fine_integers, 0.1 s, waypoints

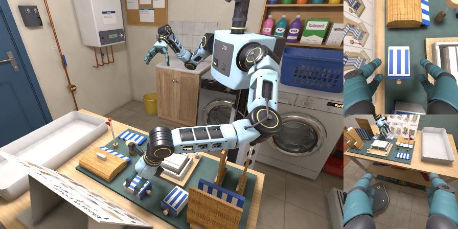R 400 -250 324, 35 66 -67, 88 -47 0, 112, tips 19 -66 131, 19 66 131, -19 66 131, -19 -66 131. L 564 382 78, 30 -29 -91, -70 -72 0, 78, tips 19 47 131, 19 -47 131, -19 -47 131, -19 47 131. Base. Camera 556 846 600, -19 -84 -50, -98 22 0
39968,-24982,32404,-21764,-13106,-9677,11170,1857,-6585,13116,1857,6570,13121,-1857,6570,13121,-1857,-6569,13122,56368,38246,7788,27033,-11014,6016,7780,1858,4691,13102,1857,-4709,13103,-1857,-4710,13103,-1857,4678,13129,0,0,0

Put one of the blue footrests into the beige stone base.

40018,-25061,32375,-21776,-13103,-9672,11170,1857,-6583,13117,1857,6567,13123,-1857,6567,13123,-1857,-6567,13123,55831,39454,7696,26823,-10767,6687,7782,1858,4701,13102,1857,-4735,13101,-1857,-4735,13101,-1857,4749,13103,-1,49,-10
